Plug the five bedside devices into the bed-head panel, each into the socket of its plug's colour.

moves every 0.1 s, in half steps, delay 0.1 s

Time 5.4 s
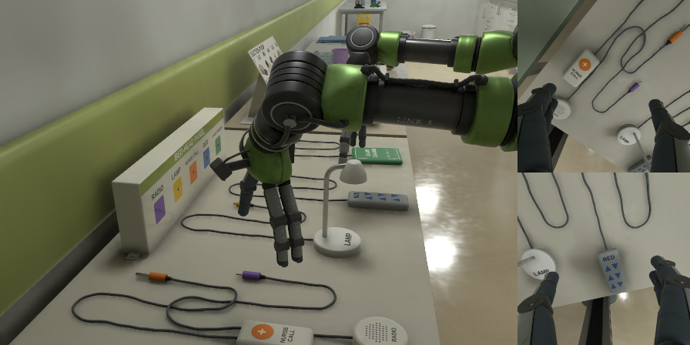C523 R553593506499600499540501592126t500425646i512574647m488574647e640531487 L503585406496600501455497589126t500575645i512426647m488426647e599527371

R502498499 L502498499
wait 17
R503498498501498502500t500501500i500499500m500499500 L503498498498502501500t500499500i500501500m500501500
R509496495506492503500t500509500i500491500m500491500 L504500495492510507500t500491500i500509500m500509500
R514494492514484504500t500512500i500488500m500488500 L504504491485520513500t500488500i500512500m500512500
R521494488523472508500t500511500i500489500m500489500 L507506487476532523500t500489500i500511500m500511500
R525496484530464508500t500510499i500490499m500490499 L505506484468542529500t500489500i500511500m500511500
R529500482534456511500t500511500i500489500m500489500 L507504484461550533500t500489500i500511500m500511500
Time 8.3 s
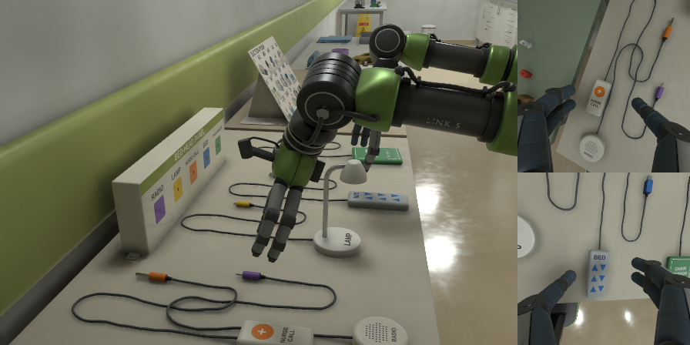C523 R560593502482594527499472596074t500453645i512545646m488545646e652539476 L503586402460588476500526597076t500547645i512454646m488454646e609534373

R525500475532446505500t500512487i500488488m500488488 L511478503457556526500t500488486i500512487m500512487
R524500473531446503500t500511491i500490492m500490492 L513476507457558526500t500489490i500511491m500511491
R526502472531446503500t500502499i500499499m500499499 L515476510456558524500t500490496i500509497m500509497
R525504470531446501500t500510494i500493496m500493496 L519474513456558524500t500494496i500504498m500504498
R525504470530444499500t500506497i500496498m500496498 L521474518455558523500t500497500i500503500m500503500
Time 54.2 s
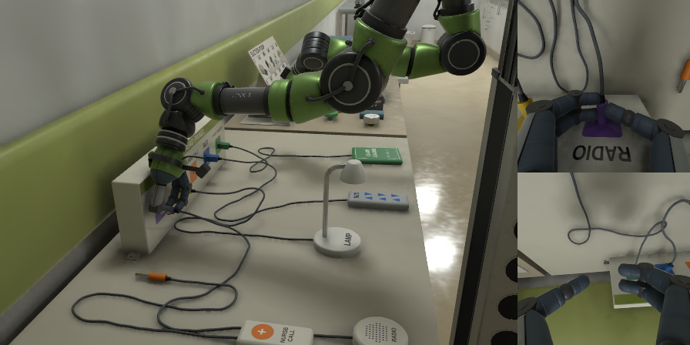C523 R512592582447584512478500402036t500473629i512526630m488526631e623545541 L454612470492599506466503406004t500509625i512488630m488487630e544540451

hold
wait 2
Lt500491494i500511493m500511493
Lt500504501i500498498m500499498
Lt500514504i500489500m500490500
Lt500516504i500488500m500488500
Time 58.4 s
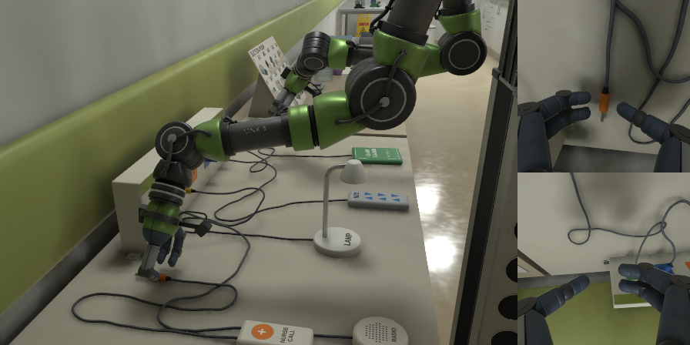C523 R513592582447584512478500402036t500473629i512526630m488526631e623544541 L455623434486599508476505403032t500525629i512476631m488476631e551543440

L504522500
hold
L503502501
hold
hold
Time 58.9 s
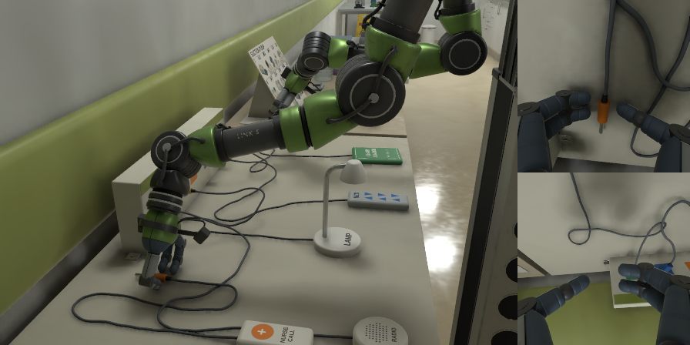C523 R513591582447584512478500402036t500473629i512526630m488526631e623544541 L455627434489599507476504403032t500525629i512476631m488476631e547542440

Lt500497501i500504500m500504500
L501502502t500496501i500505500m500505500
Lt500496501i500505500m500505500
Lt500495500i500505500m500505500
L501502502t500495500i500505500m500505500
Lt500496500i500505500m500505500
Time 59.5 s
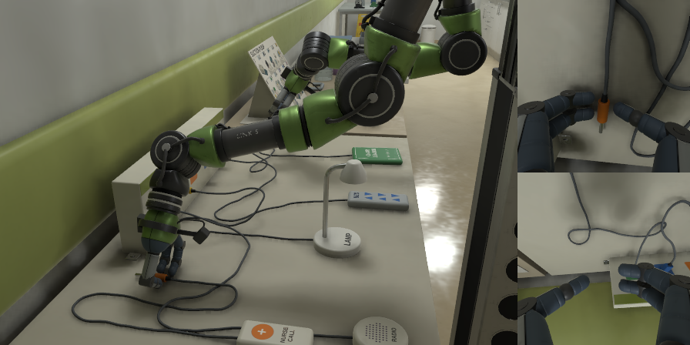C523 R513592582447584512478500402036t500473629i512526630m488526631e623544541 L455627434489599507476504403021t500520629i512481630m488482631e546542440

Lt500496501i500505500m500505500
Lt500496501i500505500m500505500
Lt500496501i500505500m500505500
Lt500501500i500500499m500501499
Lt500492495i500506496m500507496
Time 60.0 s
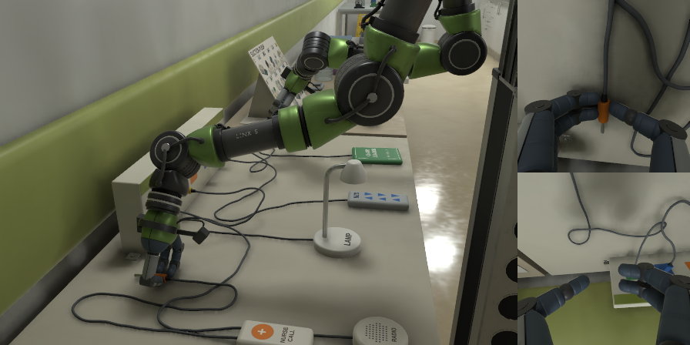C523 R513591582447584512478500402036t500473629i512526630m488526631e623544541 L455627434489599507476504403010t500514630i512487631m488487631e546542440

Lt500484488i500512492m500513492
Lt500479483i500517490m500517489
L503496501t500481485
L503478501501500502500m500517489
L504456505502500504500t500483488
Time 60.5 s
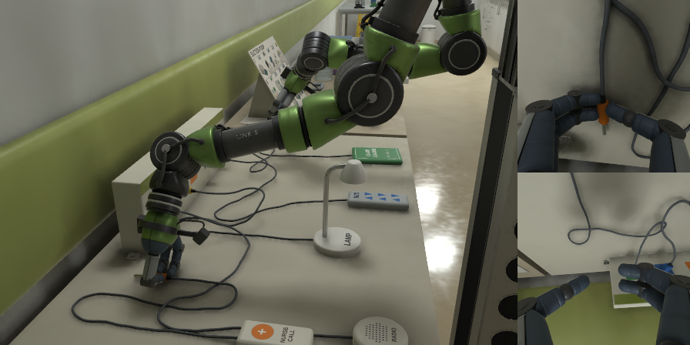C523 R513592582447584512478500402036t500473629i512526630m488526631e623544541 L455627434489599507476504403005t500511625i512488630m488488630e546542440

L512436516503500516500
L523426531506502528500
L536428554509502538500
L543434575509504542500
L548448595509504542500
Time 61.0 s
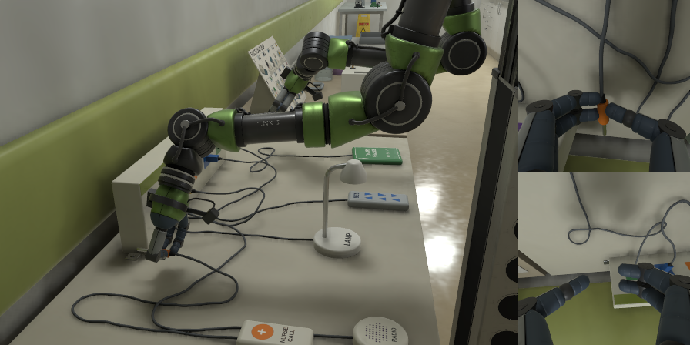C523 R513592582447584512478500402036t500473629i512526630m488526631e623544541 L457615439476597510475504403005t500510625i512488630m488488630e560545440

L548458608509504538500
L547468617507504530500
L545474622504504522500
L545482625502504514500
L545488625502504508500
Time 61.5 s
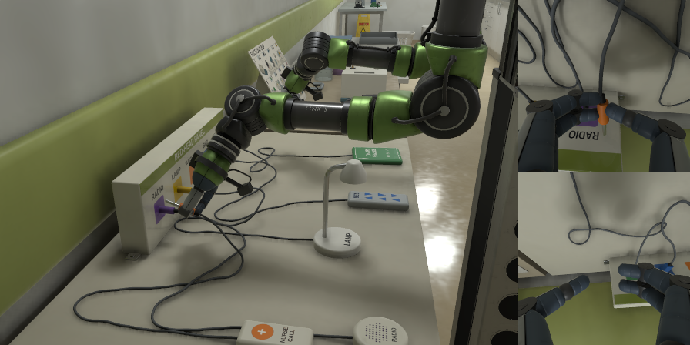C523 R513592582447584512478500402036t500473629i512526630m488526631e623545541 L467606462452587515472501404005t500510625i512488630m488488630e577547438

L541492627500504500500
L538496626497506493500
L536500626494506483500
L532504626493506475500
L526510622490504465500
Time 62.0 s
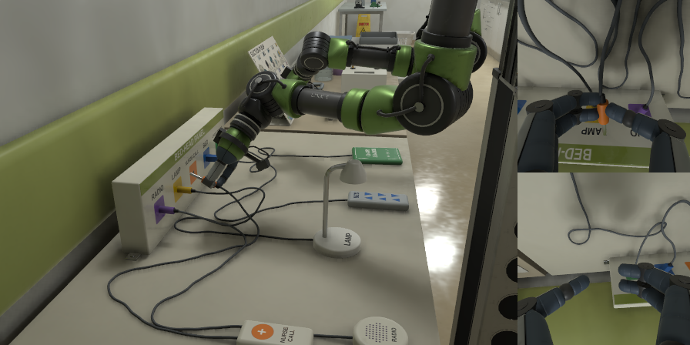C523 R513592582447584512478500402036t500473629i512526630m488526631e623545541 L475604489453587515469499405005t500510625i512488630m488488630e572547442

L520516614490504459500
L511522594491504458500
L502526572492502459500
L498524547494502468500
L496518528495502476500
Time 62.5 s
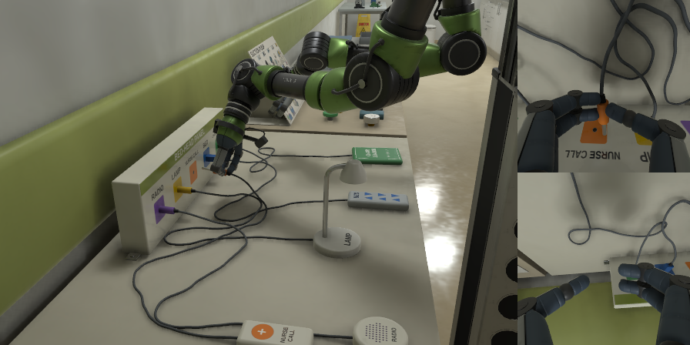C523 R513592582447584512478500402036t500473629i512526630m488526631e623544541 L479609513479597509466502406005t500510625i512488630m488488630e555541462

hold
L499502503499500494500
hold
hold
hold
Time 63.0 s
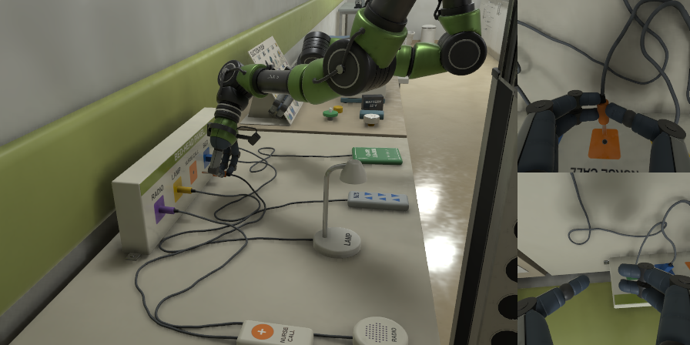C523 R513592582447584512478500402036t500473629i512526630m488526631e623544541 L478612517490599507466503406005t500510625i512488630m488488630e548537468

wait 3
L501498497
hold
hold
L489500501499502498500
L478502504
L474502505499502498500
L478502504
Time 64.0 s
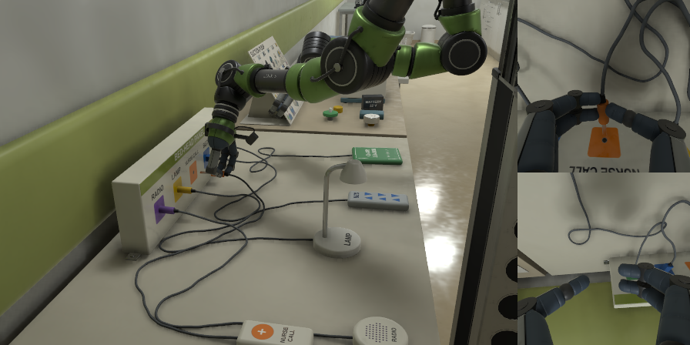C523 R513592582447584512478500402036t500473629i512526630m488526631e623544541 L476612517491599507465503406005t500510625i512488630m488488630e547536469

L482498504
L484498503
L481496502
L478498504
L476498505
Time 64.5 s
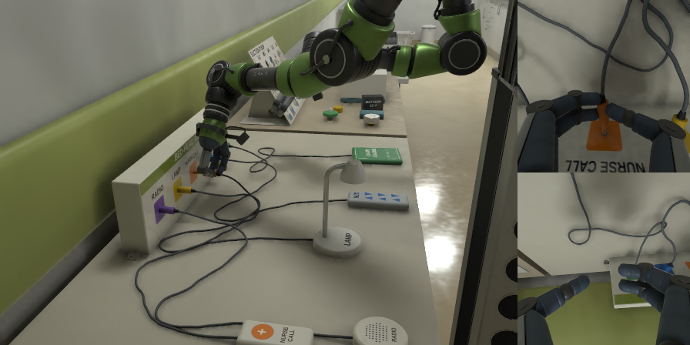C523 R513592582447584512478500402036t500473629i512526630m488526631e623544541 L472612518491599507465503406005t500510625i512488630m488488630e542533472

L474498505
L469498505
L469498505
L466496507
L459496508
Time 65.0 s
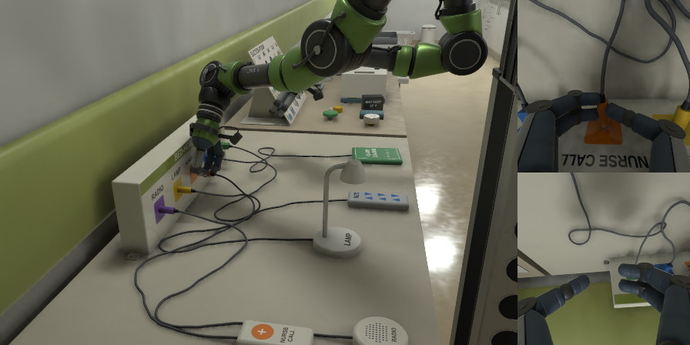C523 R513591582447584512478500402036t500473629i512526630m488526631e623544541 L468612519492599506465503406005t500510625i512488630m488488630e538529475

hold
hold
L487498501
L494498501
L500498500
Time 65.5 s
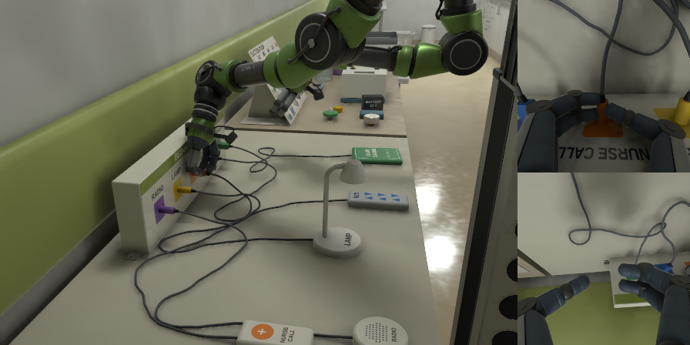C523 R514591582447584512478500402036t500473629i512526630m488526631e623545541 L465612519491599506465503406005t500510625i512488630m488488630e535527477

L504498498
L505498497
hold
hold
hold
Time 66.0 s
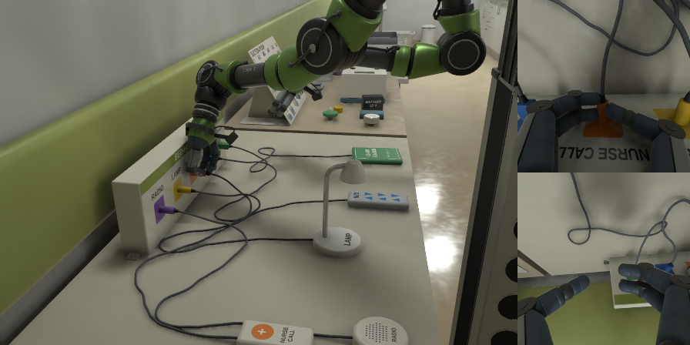C523 R512592582447584512478500402036t500473629i512526630m488526631e623545541 L466612519491599507465503406005t500510625i512488630m488488630e537529476

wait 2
Lt500486491i500514491m500514491
Lt500499499i500501497m500502497
Lt500516504i500486500m500487500
Lt500521504i500483500m500483500
Lt500522504i500481501m500481501
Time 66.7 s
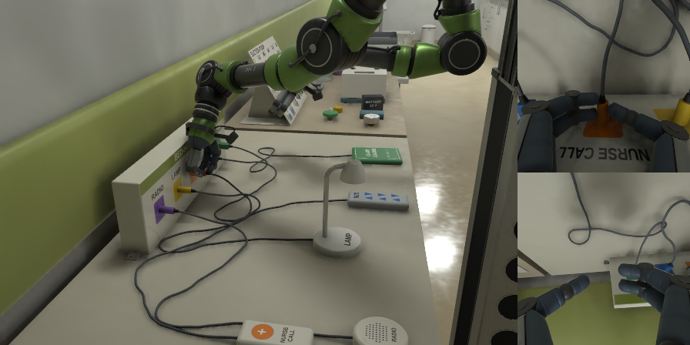C523 R513592582447584512478500402036t500473629i512526630m488526631e623544541 L466612519491599507465503406018t500518627i512482629m488483630e537529476

Lt500511502i500490501m500489501
Lm500496500
Lt500499500
L504490498
L509474496
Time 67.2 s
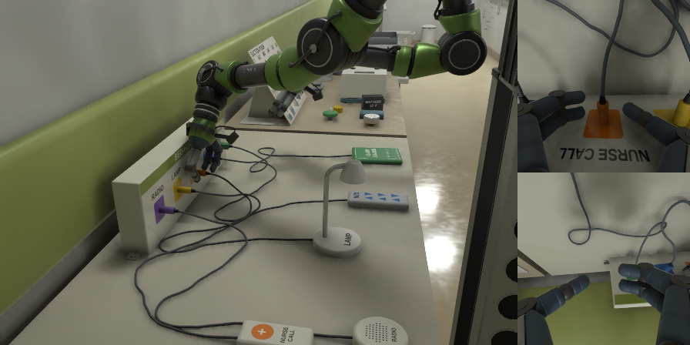C523 R513592582447584512478500402036t500473629i512526630m488526631e623544541 L466612519491599507465503406046t500532630i512469631m488469631e537529476

L525454493503500505500
L542434487504496514500
L562430478505494524500
L574434475508490532500
L581446469508488536500
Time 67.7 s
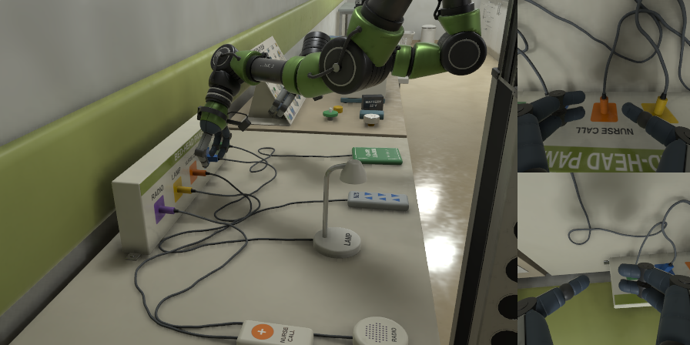C523 R513592582447584512478500402036t500473629i512526630m488526631e623544541 L473601517482598509467502406046t500532630i512469631m488469630e547536469

L582458469509488538500
L583468466509488538500
L585474465509488538500
L576480469508490532500
L557488476506494523500
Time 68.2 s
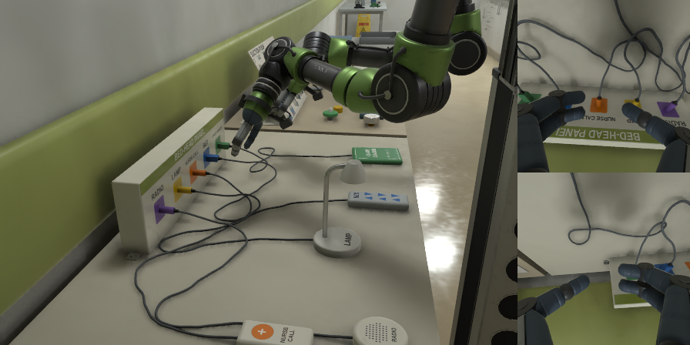C523 R513592582447584512478500402036t500473629i512526630m488526631e623544541 L490592511455588512475500403046t500532630i512469631m488469630e567545452

L534494487505496515500
L515498493
hold
hold
hold
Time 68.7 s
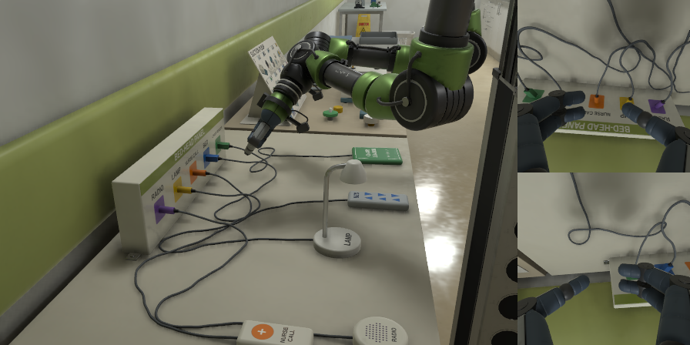C523 R513592582447584512478500402036t500473629i512526630m488526631e623545541 L496591509447584513477500403046t500532630i512469631m488469630e573547444

hold
hold
hold
L504500498
hold
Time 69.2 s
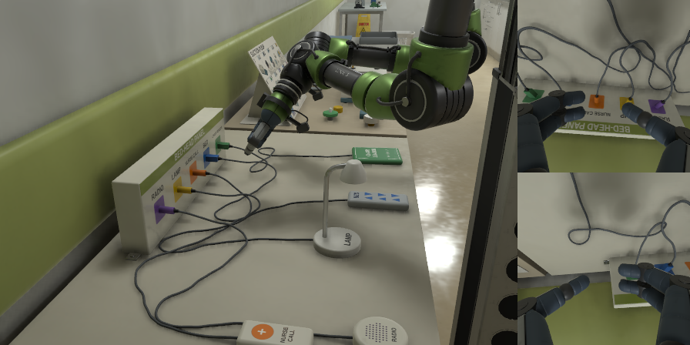C523 R513592582447584512478500402036t500473629i512526630m488526631e623544541 L496591509447584513477500403046t500532630i512469631m488469630e573547444

hold
hold
hold
hold
hold
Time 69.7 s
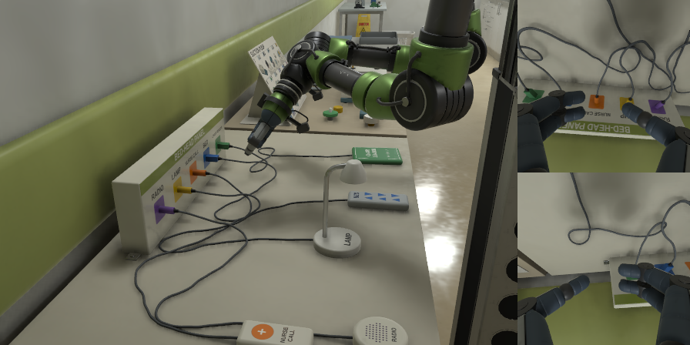C523 R513592582447584512478500402036t500473629i512526630m488526631e623545541 L496591509447584513477500403046t500532630i512469631m488469630e573547444

done
